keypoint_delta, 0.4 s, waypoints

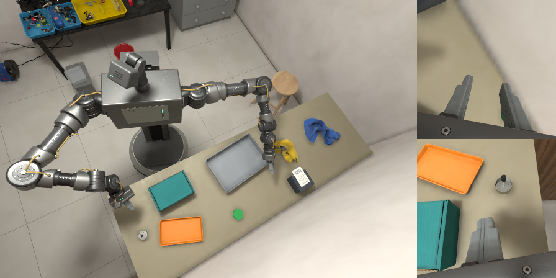R -233 1198 38, 41 77 -49, -77 0 -64, 0. L 573 1219 259, 26 48 -84, -49 -69 -54, 38. Base. Camera 1367, 13 93 34, 99 -14 0

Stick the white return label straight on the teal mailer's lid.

R500500500504500503497500497 L617513565547490509515503511 B500500500
